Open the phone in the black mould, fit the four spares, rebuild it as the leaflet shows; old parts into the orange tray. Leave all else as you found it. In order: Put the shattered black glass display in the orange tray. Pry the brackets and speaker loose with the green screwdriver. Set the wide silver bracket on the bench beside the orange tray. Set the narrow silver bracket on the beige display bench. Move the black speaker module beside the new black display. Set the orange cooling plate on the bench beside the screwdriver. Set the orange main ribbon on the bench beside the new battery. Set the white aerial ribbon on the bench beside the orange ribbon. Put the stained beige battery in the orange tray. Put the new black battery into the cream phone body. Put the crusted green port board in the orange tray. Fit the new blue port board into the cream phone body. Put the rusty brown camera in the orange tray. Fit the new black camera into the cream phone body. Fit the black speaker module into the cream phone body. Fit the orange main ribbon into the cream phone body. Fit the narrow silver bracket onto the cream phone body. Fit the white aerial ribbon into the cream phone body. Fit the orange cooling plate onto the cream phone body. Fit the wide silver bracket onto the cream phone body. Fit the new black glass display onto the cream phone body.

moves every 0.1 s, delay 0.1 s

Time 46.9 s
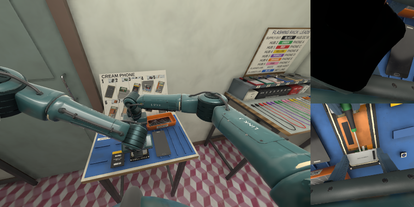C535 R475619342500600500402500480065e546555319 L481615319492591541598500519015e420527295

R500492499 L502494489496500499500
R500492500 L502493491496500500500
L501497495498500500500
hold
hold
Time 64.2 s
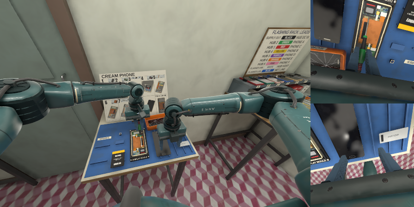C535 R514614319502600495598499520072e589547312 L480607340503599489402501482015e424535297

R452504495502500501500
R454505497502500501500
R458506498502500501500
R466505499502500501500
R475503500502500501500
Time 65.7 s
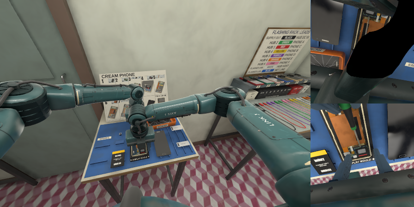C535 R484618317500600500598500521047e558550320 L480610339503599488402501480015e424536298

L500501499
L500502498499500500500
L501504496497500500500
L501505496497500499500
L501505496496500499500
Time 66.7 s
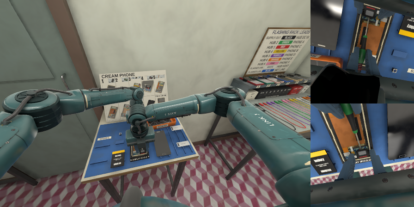C535 R484618317500600500598500521035e558550320 L480613338506596473402500480015e427542299

L500501501494500498500
L500499500494500499500
L500499500495500499500
hold
hold
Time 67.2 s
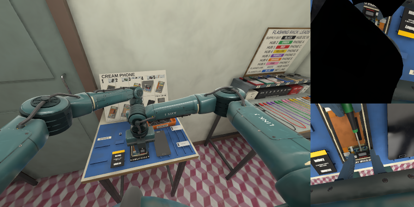C535 R484618317500600500598500521035e558550320 L480614339508593463402501480015e432547299

hold
R500502500
R500504500
R500504500
R500503500
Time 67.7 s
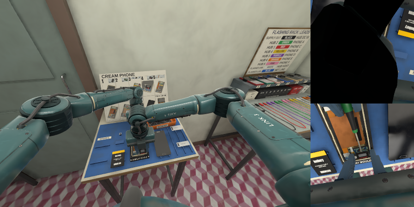C535 R484619317500600500598500521035e558551320 L480614339508593464402501480015e432547299

R500502500
hold
hold
R500500500500500500490
hold
hold
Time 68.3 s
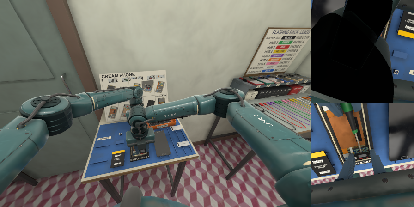C535 R484619317500600500598500521034e558551320 L480614339508593464402501480015e432547299

hold
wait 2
L500499501
L499498503
R500499500 L499497504501500500500
R500497500 L499496504502500501500
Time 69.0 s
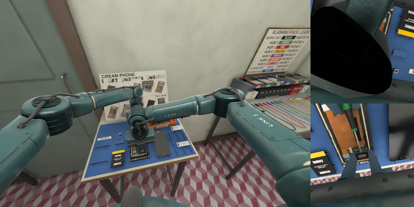C535 R484619317500600500598500521028e558551320 L480613339509593464402501480015e432547299

R500496500 L499496504
R500495500 L500497504501500500500
R500495500 L500498503501500500500
R500495500
R500496500
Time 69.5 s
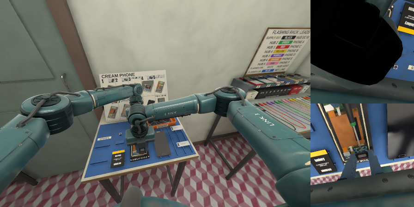C535 R484617317500600500598500521028e558550320 L480612341508594466402501480015e433546300

hold
hold
hold
R501499500499505500500 L494499501499496499500
R503498501498511500500 L487497503499490499500
R504498502497518500500 L479498506497481498500e479497496
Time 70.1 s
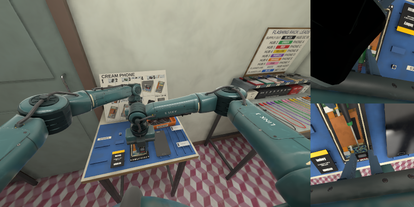C535 R485616317500600499599500515028e559550320 L478611342510593466403501476015e432546299

R506499502496524501500 L472499507496475498500
R508500502495529501500 L465500509495470497500
R508500502494532501500 L462500509495467497500
R508500502494533502500 L461501509495466496500
R508500503494533502500 L462503509496467495500e463503484
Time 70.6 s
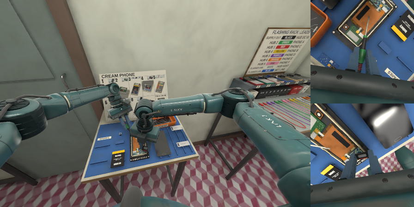C535 R488616318495599491594501465028e565551319 L461611346532590470429502430015e416546296

R509501503495532503500e520502496 L462504510497467495500e464503482
R508501502496533505500e523501495 L462505510498467495500e464505478
R508501502496533505500 L463506509498468495500e467504478
R508501502496532505500 L467507508498471495500
R508501502497531505500 L476509506499479496500
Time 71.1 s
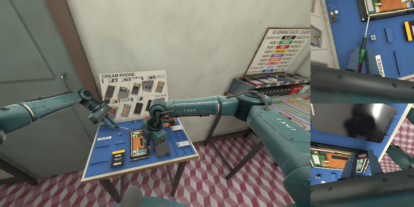C535 R493616319481598489556502417028e576553317 L440613352553584492483501401015e397549286

R507503502497528505500 L486512503500488498500
R506507502498520503500 L494511501500495499500
R504511501499511502500 L498509501500498500500
R501510500499504501500 L500507501
R500508500500501500500 L501506500
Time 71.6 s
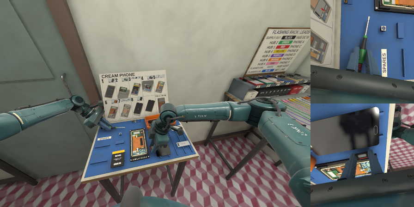C535 R496619320471596495521501402028e585556313 L435619353557582501500501400015e392552281

R500507500
R500506500
hold
hold
hold
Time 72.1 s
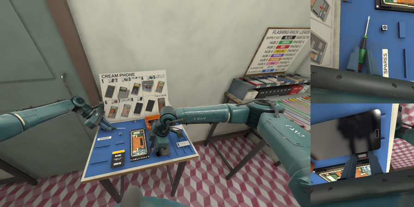C535 R496622320472596495521501402028e585558313 L435620353556583501500501400015e392553281

R500500500500500500509 L500500500500500500510
L500500500500500500509
hold
hold
R500497500 L500498500
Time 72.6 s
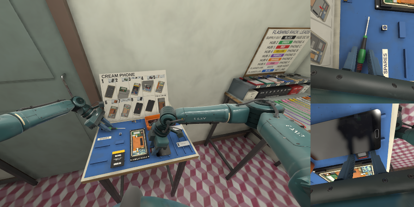C535 R496622320472596495521501402037e585558313 L435620353557583501500501400024e392553281

R500493500 L500494500
R500489501 L500491500
R499487502499500502500 L500490500
R497488505498500505500 L502491499
R495492510498500510500 L505492498
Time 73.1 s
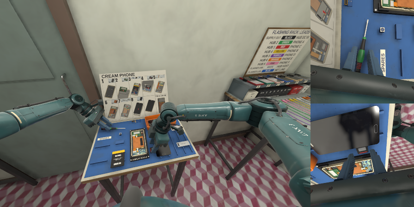C535 R496617321470595494521500402037e586556313 L435616353556583501500501400024e391551281

R493496514497500515500 L513493495500499500500e496490496
R493498516496500517500 L524494490500497500500
R493499517496500517500 L533495485500496499500
R493500516497501516500 L539495482500495499500
R494502513497501514500 L543496481500495500500e498489499
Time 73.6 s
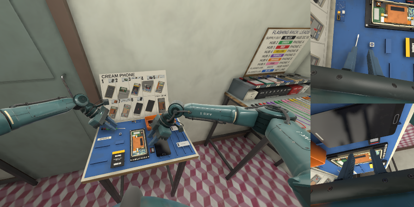C535 R492616329445583488521500402037e592562309 L447613348557582504505501400024e388548279

R497506509498500509500 L545497481500495500500e503488503
R498506505499500505500 L546500480500495499500e506490506
L545502480500495499500e509491508
R500501500 L543503481500496499500e512489510
L539505482499496500500
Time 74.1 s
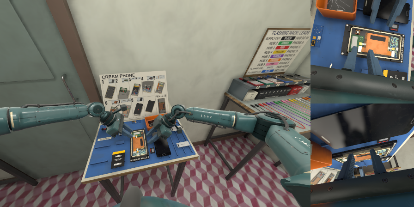C535 R491618332435575487520500402037e593567306 L471613337557582509514502401024e390542281

L533504486499496500500
L524503489500497499500
L514502493
L506501497
hold
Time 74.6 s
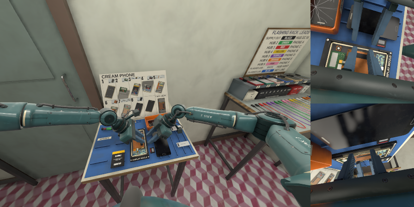C535 R491618332435575487520500402037e593567306 L485615330557582512519501402024e397538286

hold
R494504498500500500489 L499500500500499500540
R490508497 L500501501500499500540
R491509497 L500502501500500500540
R495507498 L500503500499501500532
R497506499 L500504499
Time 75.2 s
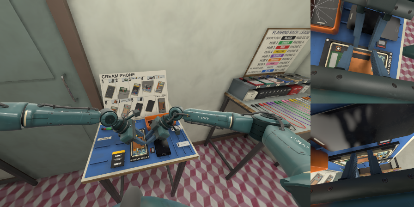C535 R488621331435575487520500402026e591568307 L485615331557582512520501402045e398538286

R497508499 L500505500500500501500
L499505501
L499505501
L499505500
L500504500
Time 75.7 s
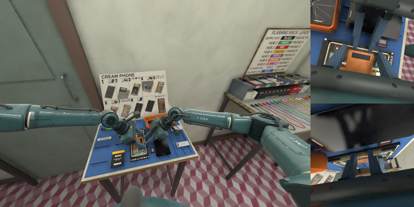C535 R487621332435575487520500402026e590569307 L485617331556582512519501402068e398540287

hold
hold
R496510499 L500502501500500500487
R496511499
hold
hold
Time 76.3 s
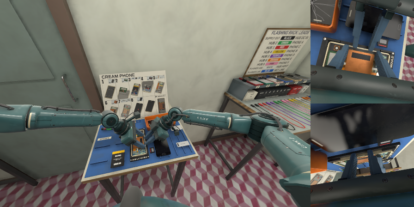C535 R487621332435574487520500402026e590569307 L485618331556582512519501402061e398540287

L499501500e502497501
L499499500e501495500
L499496500
L499494501
L499494501
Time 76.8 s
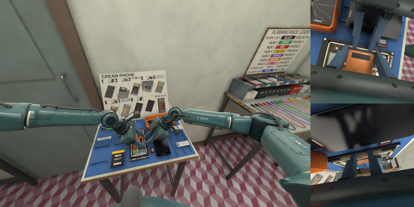C535 R487620332434574487520500402026e590569307 L485616331556582512519501402061e398538287

L500495501
L499495501
L499495501
R497508499 L499494501
R499505499 L499495502
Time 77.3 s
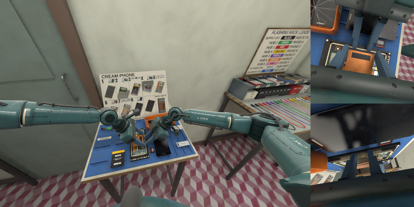C535 R487621332435574487520500402026e590569307 L485613331556582512519501402061e397537286

R499504499 L499497501
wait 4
L500501501
hold
hold
L500501500
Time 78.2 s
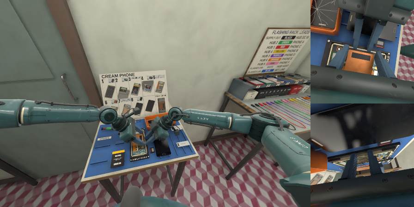C535 R487620331435575487520500402026e590569307 L485612331556582512519501402061e397536286

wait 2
L493500502500495499500
R499503499 L486500505500488499500
R499497499 L479500507500481500500e492484491
R498491499 L474499508500476500500e490485489
R491487498500500501500 L470499509500472499500e483494485
